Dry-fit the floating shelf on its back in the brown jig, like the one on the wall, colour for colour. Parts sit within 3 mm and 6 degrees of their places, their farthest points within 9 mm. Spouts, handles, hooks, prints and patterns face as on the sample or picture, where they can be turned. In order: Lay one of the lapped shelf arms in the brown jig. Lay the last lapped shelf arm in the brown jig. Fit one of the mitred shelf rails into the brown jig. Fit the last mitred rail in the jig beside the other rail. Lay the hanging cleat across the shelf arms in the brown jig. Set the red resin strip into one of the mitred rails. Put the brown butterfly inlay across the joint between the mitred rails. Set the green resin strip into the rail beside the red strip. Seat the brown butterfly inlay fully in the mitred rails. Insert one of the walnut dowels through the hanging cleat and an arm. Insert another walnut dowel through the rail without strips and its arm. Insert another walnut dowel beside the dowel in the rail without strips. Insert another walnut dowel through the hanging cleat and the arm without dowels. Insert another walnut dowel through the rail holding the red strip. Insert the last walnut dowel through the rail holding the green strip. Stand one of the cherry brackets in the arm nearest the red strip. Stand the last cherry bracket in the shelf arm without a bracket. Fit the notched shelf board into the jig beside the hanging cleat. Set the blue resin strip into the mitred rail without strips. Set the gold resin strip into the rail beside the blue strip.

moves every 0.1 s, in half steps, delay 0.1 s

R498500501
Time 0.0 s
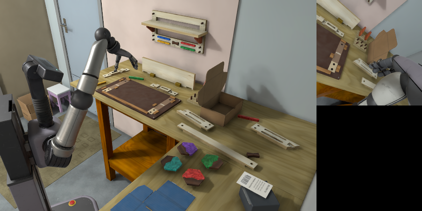C532 R461629547500600500590500543080t513490603i518589604m503590605r489590602e421638487

R498496501
R498490501e500490500
R498480501e500480500
R498468501e502466496
R500456500e500456497
R498444501e498448504
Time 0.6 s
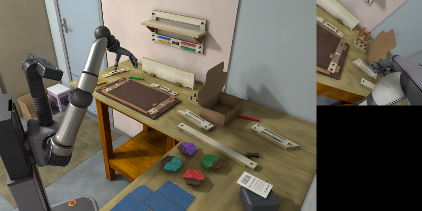C532 R461625547500600500590500543080t513490603i518589604m503590605r489590602e421634487

R498434501e493446515
R498430501e489444520
R498432501e492444516
R498436501e496444508
R498440501e500442503
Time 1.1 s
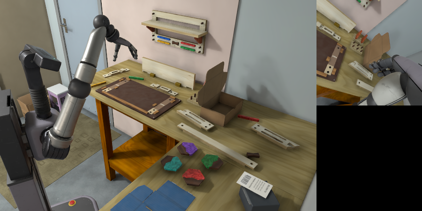C532 R461614547500600500590500543080t513490603i518589604m503590605r489590602e420625490

R500440500e500442500
R498440501e498442501
R498442501e500442497
R498442501e500442500
R498444501e502442496
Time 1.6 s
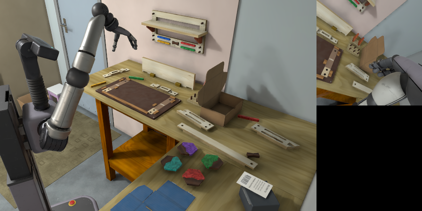C532 R461601547500600500590500543080t513490603i518589604m503590605r489590602e420611490

R500440500e500442500
R498440501e498442501
R498442501e502442499
R498442501e500442500
R498442501e500442500
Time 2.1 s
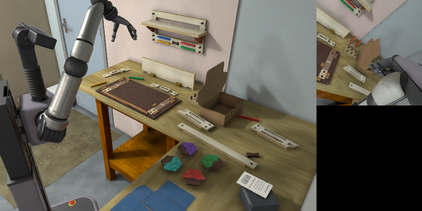C532 R461589547500600500590500543080t513490603i518589604m503590605r489590602e420600490

R500440500e500442500
R498440501e498442501
R497442500e502442499
R498442501e500444500
R498442501e500444500
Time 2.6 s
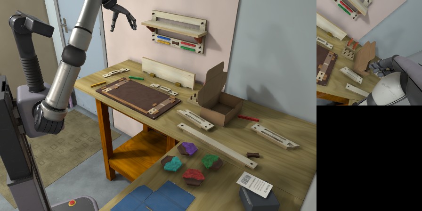C532 R461578547500600500590500543080t513490603i518589604m503590605r489590602e420588490

R498442501e502442499
R498442501e502442496
R498446501e506440488
R498454501e511438475
R498464501e511452477
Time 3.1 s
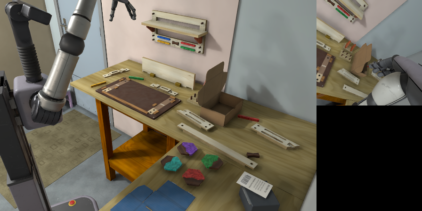C532 R461567547500600500590500543080t513490603i518589604m503590605r489590602e421576489

R497476500e507468485
hold
hold
hold
R498498501
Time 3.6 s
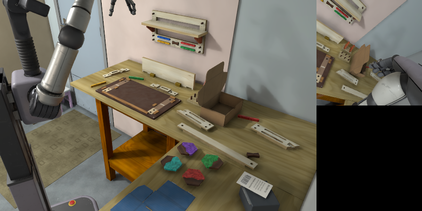C532 R461563547500600500590500543080t513490603i518589604m503590605r489590602e422572487

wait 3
R503498500500502497500
R508500501498506494500
R518500502498510487500
R528500502496516481500
R538500502497520475500
